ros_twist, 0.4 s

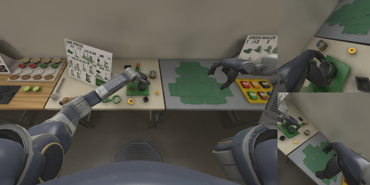R 402 -360 333, 0 0 -100, 98 18 0, 71, tips 15 4 124, 24 90 125, 6 90 125, -10 40 66, -21 39 60. L 576 -28 60, -1 -2 -100, -86 51 0, 63, tips 15 -7 124, 24 -85 125, 7 -85 125, -10 -39 64, -22 -39 58. Base. Head 0 58. Camera 103 -2 701, 53 0 -85, 0 -100 0

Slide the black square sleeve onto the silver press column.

right_twist: {linear: {x: 0.000, y: 0.000, z: 0.000}, angular: {x: 0.00, y: 0.00, z: 0.00}}
right_gripper: {position: 0.071}
right_thumb: {thumb_x: 0.000, thumb_y: 0.000, thumb_z: 0.000}
right_index: {index_x: 0.000, index_y: 0.000, index_z: 0.000}
right_middle: {middle_x: 0.000, middle_y: 0.000, middle_z: 0.000}
right_ring: {ring_x: 0.000, ring_y: 0.000, ring_z: 0.000}
right_little: {little_x: 0.000, little_y: 0.000, little_z: 0.000}
left_twist: {linear: {x: 0.000, y: 0.000, z: 0.037}, angular: {x: 0.00, y: 0.00, z: 0.00}}
left_gripper: {position: 0.052}
left_thumb: {thumb_x: 0.000, thumb_y: -0.015, thumb_z: 0.000}
left_index: {index_x: 0.000, index_y: 0.016, index_z: 0.000}
left_middle: {middle_x: 0.000, middle_y: 0.013, middle_z: 0.000}
left_ring: {ring_x: 0.000, ring_y: -0.002, ring_z: 0.005}
left_little: {little_x: 0.002, little_y: 0.003, little_z: 0.001}
cmd_vel: {linear: {x: 0.000, y: 0.000}, angular: {z: 0.000}}
head: {pan: 0.00, tilt: 0.00}
